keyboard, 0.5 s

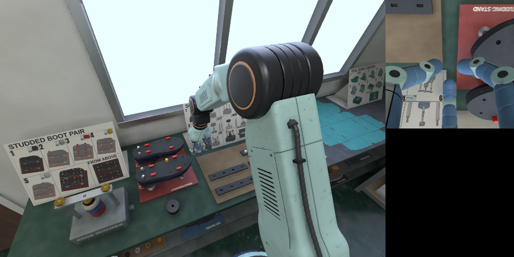R 28 585 486, -1 100 0, -99 -1 16, 22, tips 0 -19 147, 16 10 146, -16 9 146. Base. Camera 767, 0 68 73, 100 0 0

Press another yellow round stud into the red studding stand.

> d136 f29 w27
